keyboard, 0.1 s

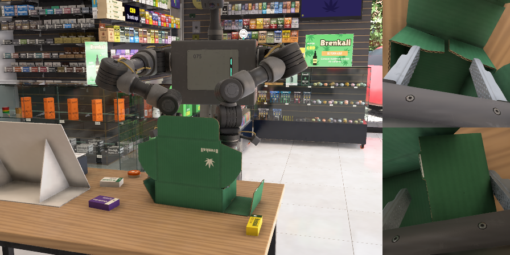R -90 424 1345, -8 81 -58, -92 17 35, 110. L 115 411 1278, 0 100 0, -31 0 -95, 74. Base. Camera 494, 0 18 98, 100 1 0

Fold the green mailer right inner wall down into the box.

R> r1 l2 L> f2 x1
